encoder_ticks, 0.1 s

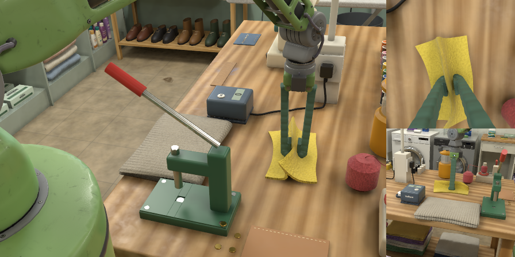R joints 26 71 62 0 46 -33, 708 -316 826, 0 0 -100, 11 -99 0, 10. Torso joints 102. Camera -228 -424 1472, 79 32 -53, 34 -94 -6
2348,2861,2757,2049,2573,1675,10,102

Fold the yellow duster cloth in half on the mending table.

2348,2858,2763,2049,2570,1675,5,102
